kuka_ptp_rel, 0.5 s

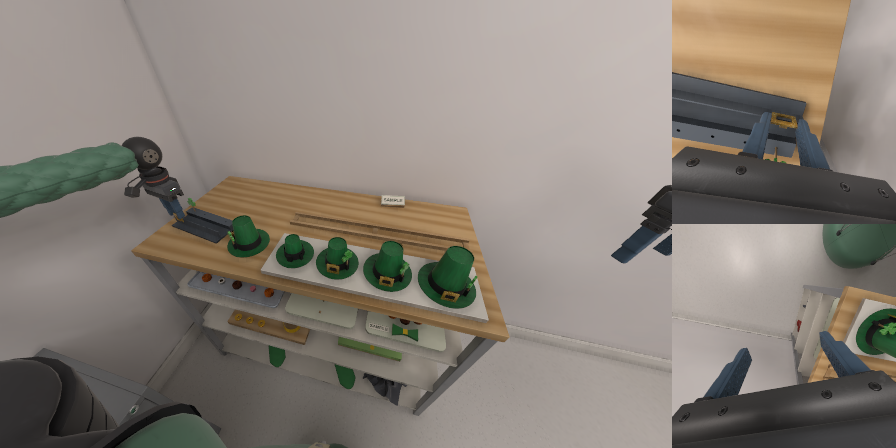R joints 96 82 -79 126 -80 102 -160, 551 -452 217, 0 0 -100, -42 91 0, 89. L joints 77 91 -80 105 89 -87 4, 598 700 58, 0 0 -100, 17 98 0, 33. Torso joints 585. Base. Head 14 39. Camera 140 22 515, 75 19 -64, 25 -97 0

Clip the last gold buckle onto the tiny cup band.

L: PTP_REL {A1 2.98, A2 -0.34, A3 5.94, A4 3.80, A5 2.65, A6 -8.47, A7 4.67}
L: GRIP(29.3)
